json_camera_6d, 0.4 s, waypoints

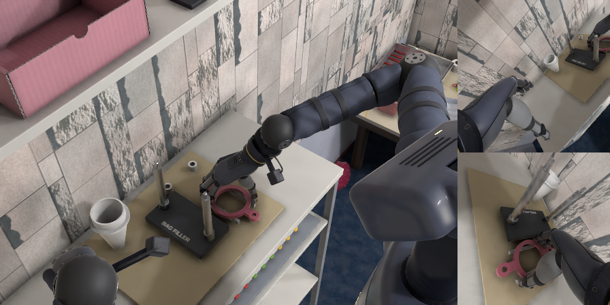R 6 110 1266, 3 68 73, -100 8 -4, 91, tips 15 -4 124, 21 101 125, 4 102 125, -12 101 121, -28 101 104. L -204 219 847, 3 68 73, 54 60 -58, 96, tips 15 12 123, 21 -106 124, 4 -106 125, -13 -107 122, -28 -104 102. Camera 1032, -3 -68 -73
{"right": {"position": [0.006, 0.110, 1.266], "rotation": [0.085, 0.724, -0.684, -0.996, 0.084, -0.035], "gripper": 0.091, "thumb": [0.015, -0.004, 0.124], "index": [0.021, 0.101, 0.125], "middle": [0.004, 0.102, 0.125], "ring": [-0.012, 0.101, 0.121], "little": [-0.028, 0.101, 0.104]}, "left": {"position": [-0.204, 0.219, 0.847], "rotation": [0.839, -0.415, 0.354, 0.544, 0.602, -0.584], "gripper": 0.096, "thumb": [0.015, 0.012, 0.123], "index": [0.021, -0.106, 0.124], "middle": [0.004, -0.106, 0.125], "ring": [-0.013, -0.107, 0.122], "little": [-0.028, -0.104, 0.102]}}

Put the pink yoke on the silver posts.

{"right": {"position": [0.006, 0.110, 1.266], "rotation": [0.086, 0.724, -0.684, -0.996, 0.084, -0.035], "gripper": 0.074, "thumb": [0.015, 0.006, 0.125], "index": [0.021, 0.094, 0.126], "middle": [0.004, 0.098, 0.125], "ring": [-0.012, 0.095, 0.121], "little": [-0.028, 0.095, 0.107]}, "left": {"position": [-0.204, 0.220, 0.847], "rotation": [0.839, -0.415, 0.354, 0.544, 0.602, -0.584], "gripper": 0.096, "thumb": [0.015, 0.012, 0.123], "index": [0.021, -0.106, 0.124], "middle": [0.004, -0.106, 0.125], "ring": [-0.013, -0.107, 0.122], "little": [-0.028, -0.104, 0.102]}}
